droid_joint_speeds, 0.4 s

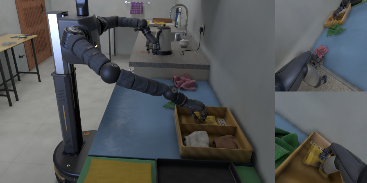R joints 69 40 -92 60 33 -19 58, 755 -308 45, 34 3 -94, 94 7 34, 6, tips 14 38 124, 20 58 126, 4 59 125, -13 52 121, -28 54 109. L joints 57 84 -55 126 82 -57 12, 448 301 213, -1 0 -100, -86 51 1, 36, tips 14 -21 124, 21 -72 125, 4 -72 125, -13 -73 122, -28 -75 109. Torso joints 687. Base. Camera 558 -1333 670, -11 89 -43, 99 14 2

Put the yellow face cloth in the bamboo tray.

[-0.08, -0.02, 0.07, -0.03, -0.10, 0.01, 0.05, 1.00, 0.000, 0.000, 0.000, 0.000, 0.000, 0.000, 0.000, 0.000, 0.000, 0.000, 0.000, 0.000, 0.000, 0.000, 0.000, 0.00, 0.00, 0.00, 0.00, 0.00, 0.00, 0.00, 0.62, 0.000, 0.000, 0.000, 0.000, 0.000, 0.000, 0.000, 0.000, 0.000, 0.000, 0.000, 0.000, 0.000, 0.000, 0.000, 0.000, 0.000, 0.000, 0.000]
